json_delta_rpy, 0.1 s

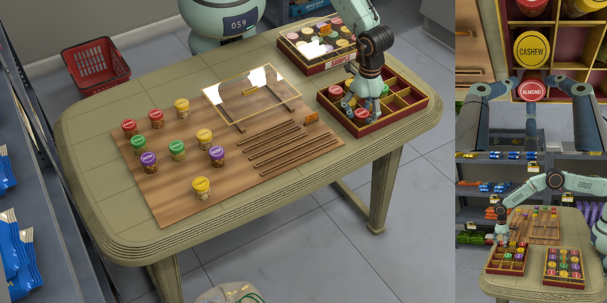R 647 86 56, 3 -2 -100, 50 87 0, 48, tips 0 -32 147, 30 17 146, -26 15 146. Base. Camera 1420 -711 1048, -62 28 -73, 47 88 -6

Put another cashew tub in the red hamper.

{"arm": {"position": {"x": -0.3, "y": -0.4, "z": 5.5}, "grip": 0.36, "index": {"index_x": -1.1, "index_y": -0.1, "index_z": 0.1}, "middle": {"middle_x": -0.9, "middle_y": 1.0, "middle_z": 0.5}}}
